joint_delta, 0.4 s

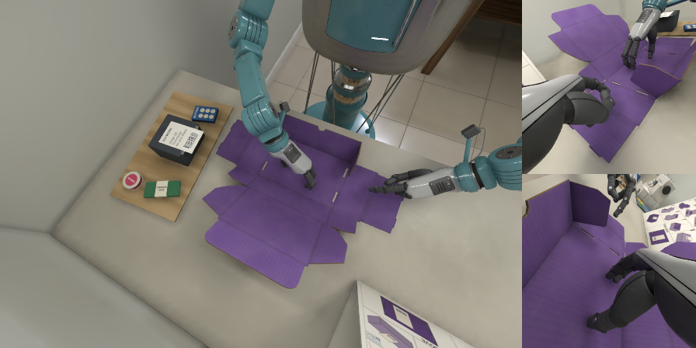R joints 47 11 -47 73 57 -66 -40, 512 -4 17, 1 0 -100, 25 97 1, 71, tips 14 5 124, 21 89 126, 4 93 125. L joints 24 58 -36 100 91 -46 -8, 433 236 44, -22 -43 -87, -87 48 -2, 0, tips 32 -78 95, 29 -110 121, 6 -40 64. Torso joints 302. Base. Camera 753 84 657, -28 -26 -93, -48 87 -10

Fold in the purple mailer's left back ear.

R491500498488499510490506t501497500i501503500m500500500 L599379517249574438445500t500499500i500500500m500501500 B500500500
